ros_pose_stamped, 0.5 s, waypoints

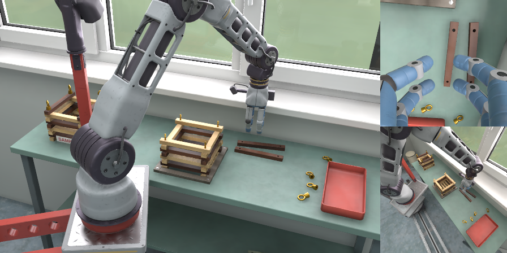R 765 317 849, 0 0 -100, 30 95 0, 25, tips 18 -21 147, 18 20 146, -18 21 147, -18 -21 147. Base. Camera 484 -894 1584, 5 86 -52, 100 -5 0
pose: {position: {x: 0.7651, y: 0.3175, z: 0.8489}, orientation: {x: -0.151, y: -0.989, z: 0.000, w: 0.002}}
gripper: {position: 0.0250}
thumb: {thumb_x: 0.0183, thumb_y: -0.0205, thumb_z: 0.1466}
index: {index_x: 0.0184, index_y: 0.0204, index_z: 0.1464}
middle: {middle_x: -0.0184, middle_y: 0.0206, middle_z: 0.1466}
ring: {ring_x: -0.0184, ring_y: -0.0207, ring_z: 0.1470}
base: {forward: 0.0000, left: 0.0000, turn_left: 0.000}

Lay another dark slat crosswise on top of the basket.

pose: {position: {x: 0.7718, y: 0.3311, z: 0.7809}, orientation: {x: -0.208, y: -0.978, z: -0.004, w: 0.000}}
gripper: {position: 0.0251}
thumb: {thumb_x: 0.0183, thumb_y: -0.0201, thumb_z: 0.1466}
index: {index_x: 0.0184, index_y: 0.0207, index_z: 0.1465}
middle: {middle_x: -0.0184, middle_y: 0.0203, middle_z: 0.1468}
ring: {ring_x: -0.0184, ring_y: -0.0206, ring_z: 0.1471}
base: {forward: -0.0006, left: 0.0003, turn_left: 0.000}
